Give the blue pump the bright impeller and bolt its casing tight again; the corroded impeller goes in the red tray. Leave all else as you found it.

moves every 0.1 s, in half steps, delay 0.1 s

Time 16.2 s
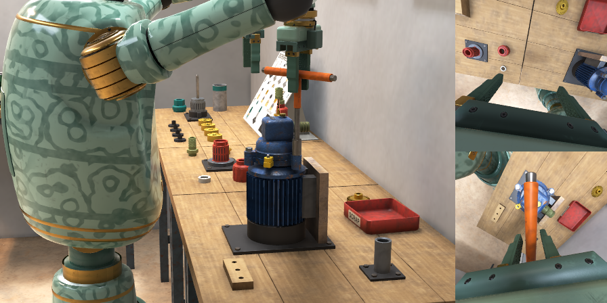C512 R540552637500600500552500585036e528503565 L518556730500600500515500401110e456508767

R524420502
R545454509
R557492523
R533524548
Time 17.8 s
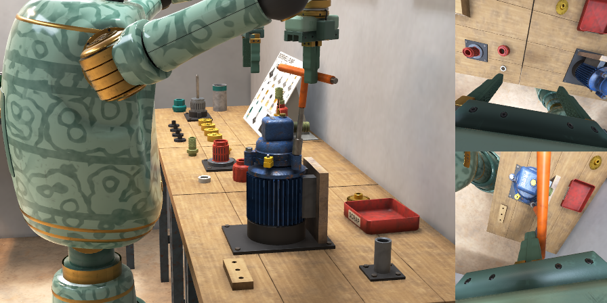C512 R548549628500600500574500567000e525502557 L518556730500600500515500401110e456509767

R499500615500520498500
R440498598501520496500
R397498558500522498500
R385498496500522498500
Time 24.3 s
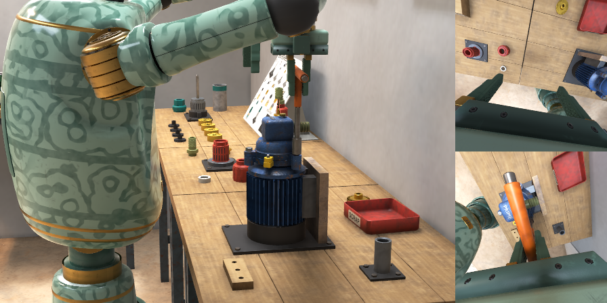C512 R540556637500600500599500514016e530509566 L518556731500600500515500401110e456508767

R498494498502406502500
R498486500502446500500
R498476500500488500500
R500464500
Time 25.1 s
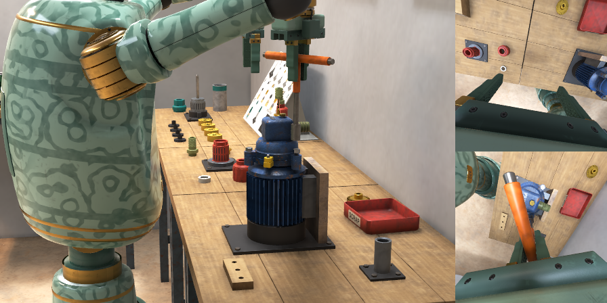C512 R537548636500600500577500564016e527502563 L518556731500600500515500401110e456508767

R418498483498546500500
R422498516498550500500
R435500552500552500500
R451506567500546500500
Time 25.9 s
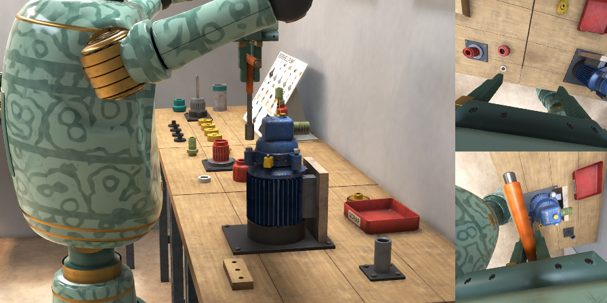C512 R516551646501600499599500515016e529504576 L518556731500600500515500401110e456508767

R500506500
hold
hold
hold
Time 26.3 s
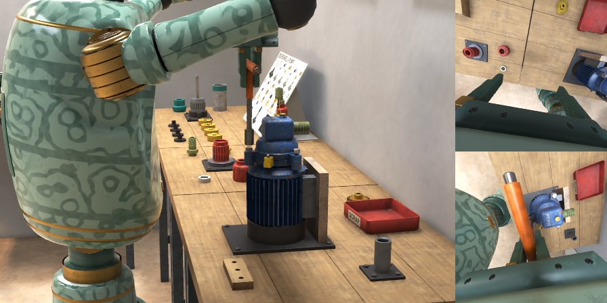C512 R516554646500600500599500514016e530507576 L518556730500600500515500401110e456508767

hold
R498500500
R498504500
R498508500
R500510498
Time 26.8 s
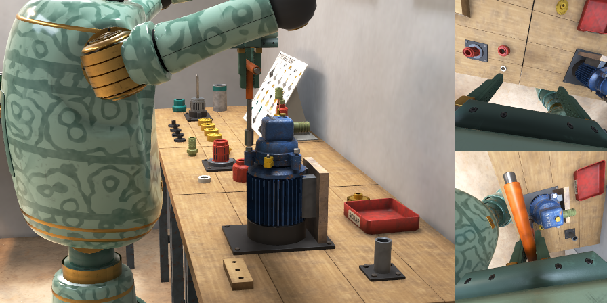C512 R515554646500600500599500514016e530507576 L518556730500600500515500401110e456508767

R500510498
R498508500
R498506500500474500500
R500502500500428502500
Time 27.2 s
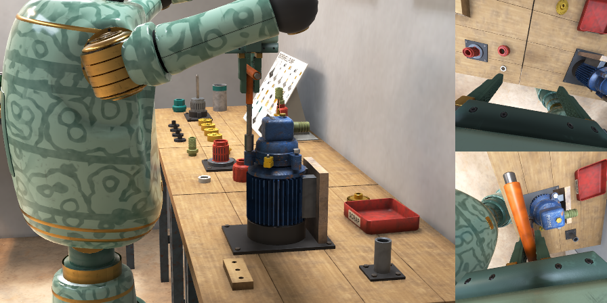C512 R516557646500600500599500514016e531509576 L518556730500600500515500401110e456508767

R500500500500396502500
R500500500500384500500
R498500500500408500520
R500500500500454500500
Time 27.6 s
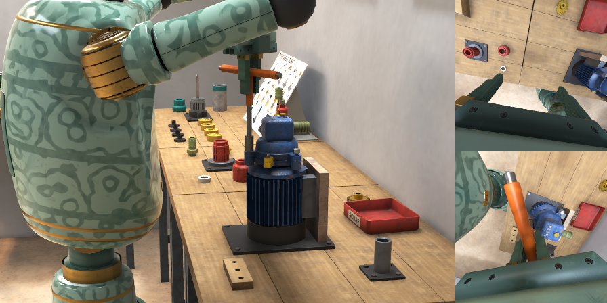C512 R516557647500600500569500573016e530506576 L518556730500600500515500401110e456508767

R500500500
hold
hold
hold
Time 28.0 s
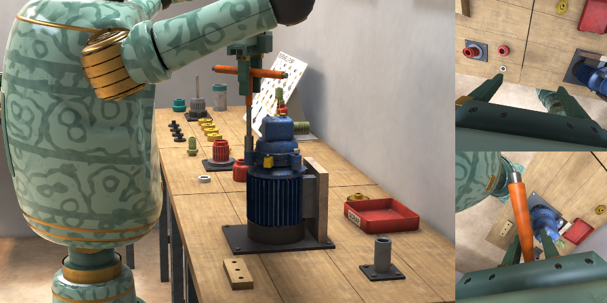C512 R516557647500600500553500585036e529505576 L518556730500600500515500401110e456508767

hold
hold
hold
hold
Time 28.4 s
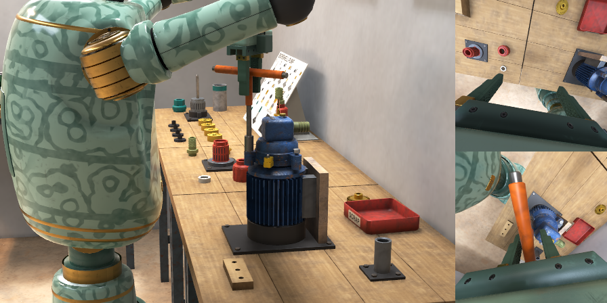C512 R516557647500600500553500585036e529505576 L518556730500600500515500401110e456508767

hold
R498460500
R500422500
R509410497
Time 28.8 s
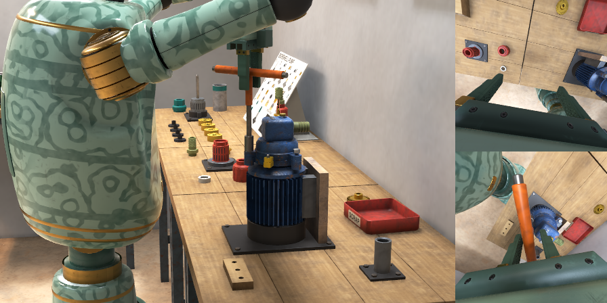C512 R516552647500600500553500585036e529504576 L518556730500600500515500401110e456509767

R522422500
R545454509
R559490524
R533524548
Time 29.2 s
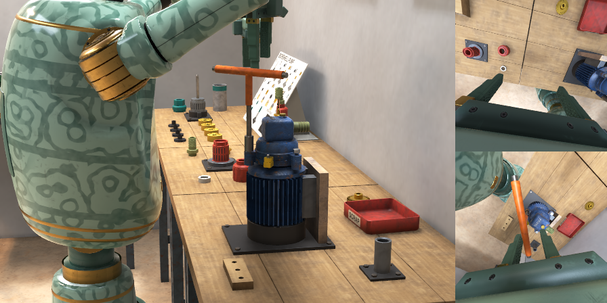C512 R522539648500600500553500585036e524494576 L518556730500600500515500401110e456508767

R493544566500500498464
R446548558e511532557
R414540531
R398524481502508500500
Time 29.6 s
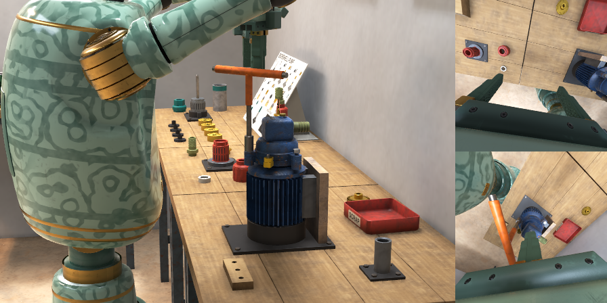C512 R518547659500600499553501585000e526498587 L518556731500600500515500401110e456508767

R403508436502518500500
R446500398500522500500
R499498382500522502500
R557500402500522502500
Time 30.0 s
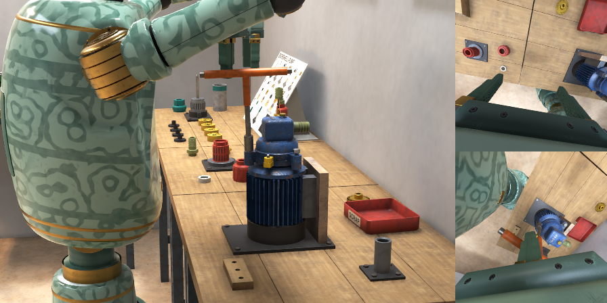C512 R504549645501600500563499578000e527501580 L517556731500600500515500401110e456508767

R597500439498522502500
R609500502498522502500
R598500557498522500500
R555500598498522498500
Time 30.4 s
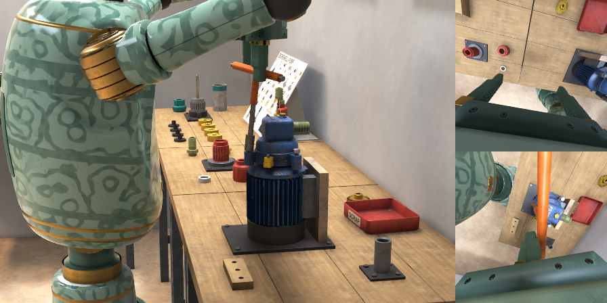C512 R523549637499600500574501567000e527503564 L518556730500600500515500401110e456508767

R501500616498522498500
R441500598500522498500e498506599
R399498559501522496500e495506568
R387498498502520498500e501508516
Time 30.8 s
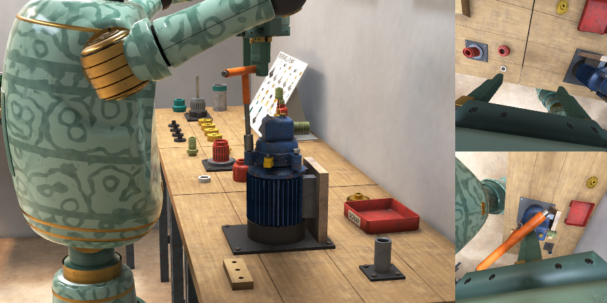C512 R519549658499600499584501554000e528502585 L518556731500600500515500401110e456508767

R398498441502520500500e509512471
R446500398500522500500e513512423
R499500382500522500500
R556500404500522502500
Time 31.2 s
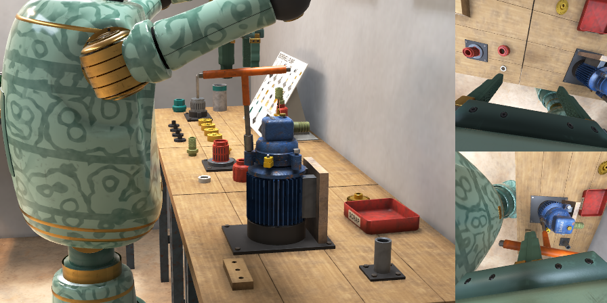C512 R504549645501600500592499540000e529504581 L518556731500600500515500401110e456508767

R597500439500522502500
R611498500498522502500
R600500557498522500500
R557500600498522498500
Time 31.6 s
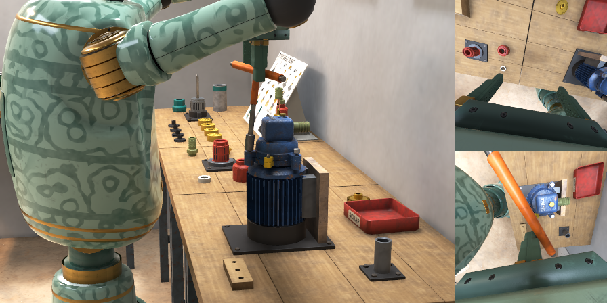C512 R523549637499600500597501525000e528505565 L518556730500600500515500401110e456508767

R503500616498520498500
R441500598500520498500
R399498559502522498500e497512570
R387498496502522498500e503514519
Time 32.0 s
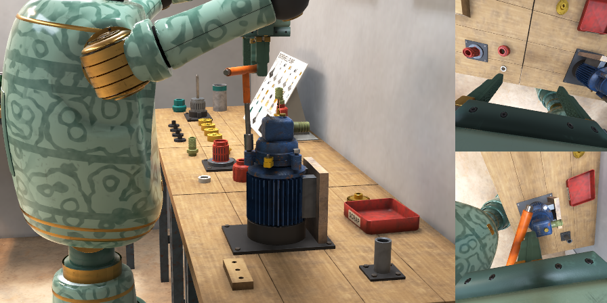C512 R519549658500600499600500510000e528504585 L518556731500600500515500401110e456508767

R400498441500522500500e508512475
R445498400500522500500
R499500382500522502500
R557500402500520502500
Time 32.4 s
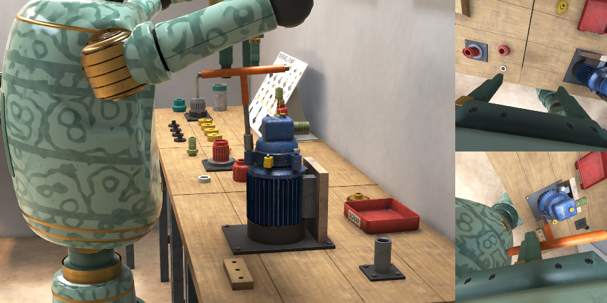C512 R504549641501600500600499491000e530507575 L517556731500600500515500401110e456509767

R597500441500520502500
R611500502498522502500
R602500557498522500500
R557500598498520498500
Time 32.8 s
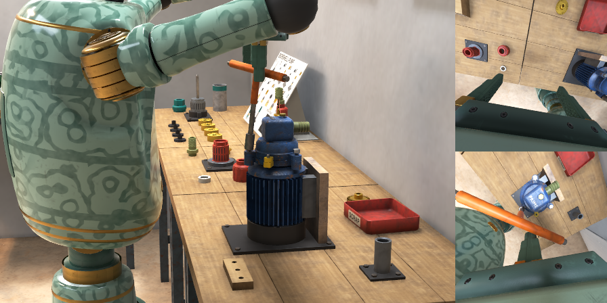C512 R525549640499600500597501476000e530507569 L518556730500600500515500401110e456509767

R503500616498520498500
R442500596500522498500e497508603
R399498559500522498500
R387498498502522498500
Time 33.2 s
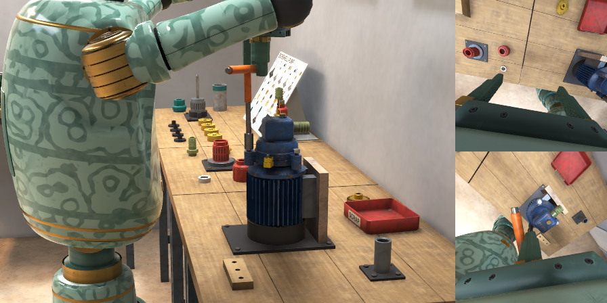C512 R519549658499600499593500462000e529507586 L518556731500600500515500401110e456508767

R400498443502520498500
R448500398500522500500
R499500382500522502500
R557500402500520502500
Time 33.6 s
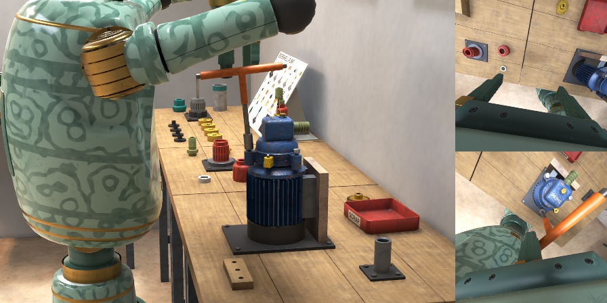C512 R504549642501600501584500446000e531510576 L518556730500600500515500401110e456508767

R597500439498520502500
R611500502498522502500e498500477
R602500557498522500500
R557500598498522500500
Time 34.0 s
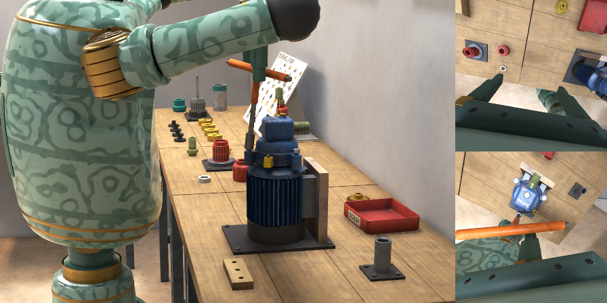C512 R523549637499600500576501435000e531511566 L518556730500600500515500401110e456508767

R510494611500520498500
R491468567500512498500
R490442511
R474440471
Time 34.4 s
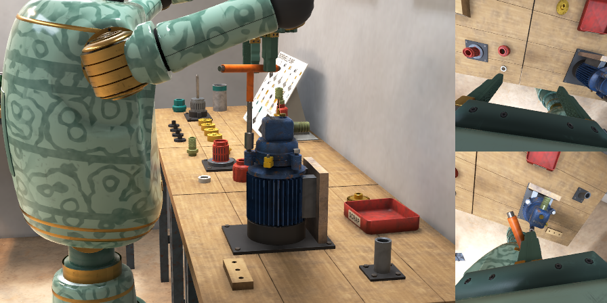C512 R526543654499600499568500427000e529505583 L518556731500600500515500401110e456508767

R454456460502500498540
R448480469500500498540
R457500481498500500540
R473506490500500502525
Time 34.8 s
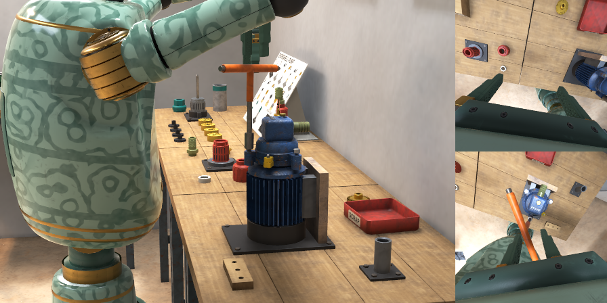C512 R517537647501600500568500427048e528502579 L518556730500600500515500401110e456508767

R491504494
R498502498
hold
hold
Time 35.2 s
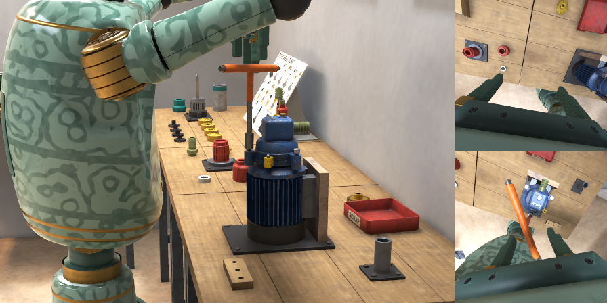C512 R515538646500600500568500427064e529503578 L518556730500600500515500401110e456508767

hold
R502534514489490502500e503512529
R504568527479480503496e505522556
R503580519483484503500
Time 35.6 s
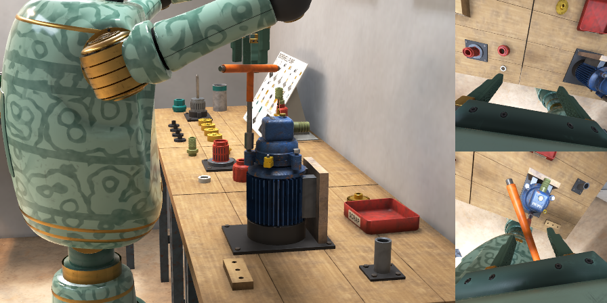C512 R516546649499600492573496432060e529506584 L518556730500600500515500401110e456508767

R500570502496494501470
R497546491
R499520494502500498469
hold
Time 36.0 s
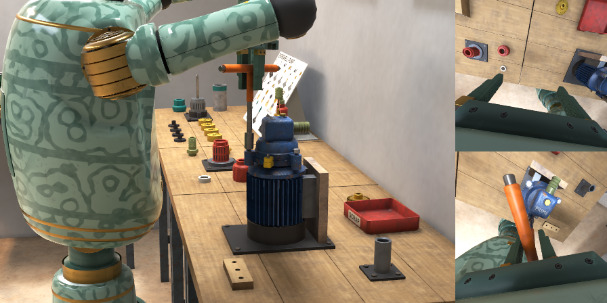C512 R516556649498600490575495434017e531512585 L518556730500600500515500401110e456508767

hold
hold
R500502498502494500500
R498502489510460502500
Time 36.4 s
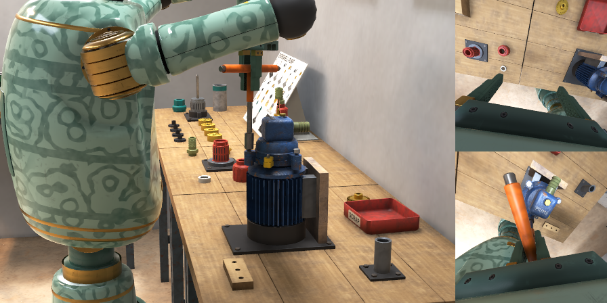C512 R516556649499600491575495435016e531512585 L518556730500600500515500401110e456508767

R495502481518420501500
R497500481516402503500
R499496492506398503500
R498496500500398502500e497488493
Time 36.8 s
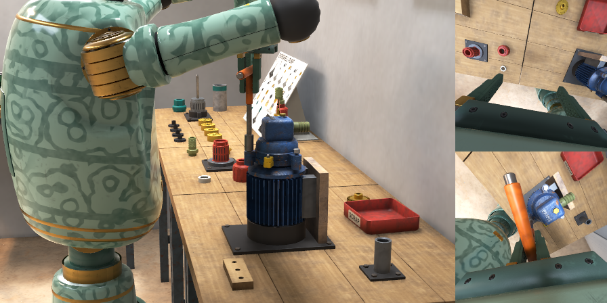C512 R516557646500600500599500486016e532512577 L518556730500600500515500401110e456508767

R498496500500398500500
R498496500502400500500
R500494498502406500500
R498488500500446500500
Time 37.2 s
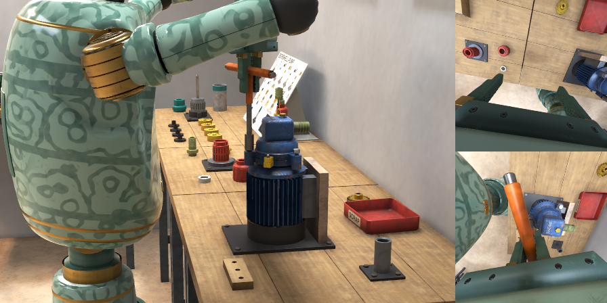C512 R515556647500600500582500557016e531509576 L518556730500600500515500401110e456509767

R498476500500488500500
R500464500
R501458504500506500500
R501470533500516500500
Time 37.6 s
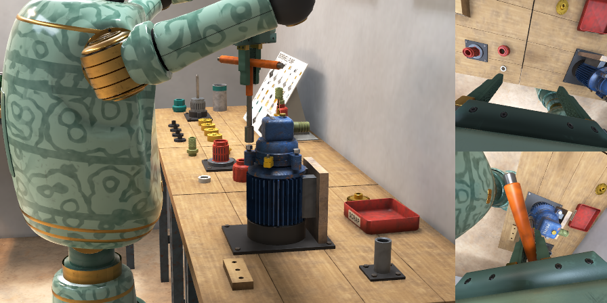C512 R516550647500600500575500567016e529504576 L518556730500600500515500401110e456509767

R508488564500530500500
R533498582498546500500
R558500578500558498500
R582502546500560498500
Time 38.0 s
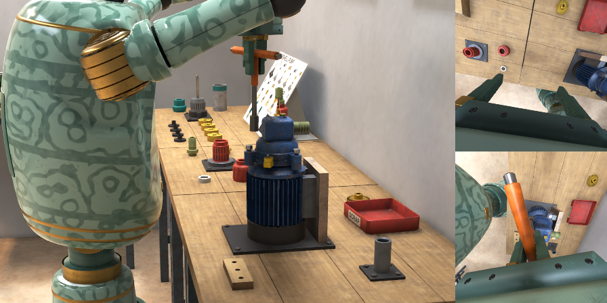C512 R520548660499600499589501546016e528503587 L518556731500600500515500401110e456509767

R591508511502554498500
R566518495502534498500
R531526495
R509520497
